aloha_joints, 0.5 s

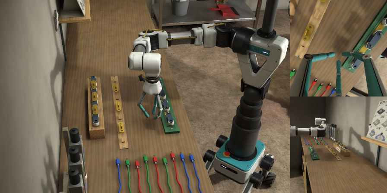R joints 90 53 -70 87 -95 105 77, 579 -275 78, -1 0 -100, -72 69 1, 26, tips 0 -20 200, 17 10 199, -16 10 199. Torso joints 273. Base. Camera 1627 475 1185, -63 -48 -61, -60 80 0
[1.567, 0.917, -1.224, 1.523, -1.650, 1.834, 1.348, 0.15, 0.000, -0.020, 0.200, 0.017, 0.010, 0.199, -0.016, 0.010, 0.199, 0.273, 0.000, 0.000, 0.000]

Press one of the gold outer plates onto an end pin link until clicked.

[1.587, 0.846, -1.245, 1.072, -1.754, 1.764, 0.969, 0.15, 0.000, -0.020, 0.200, 0.017, 0.010, 0.199, -0.017, 0.010, 0.199, 0.273, 0.000, 0.000, 0.000]
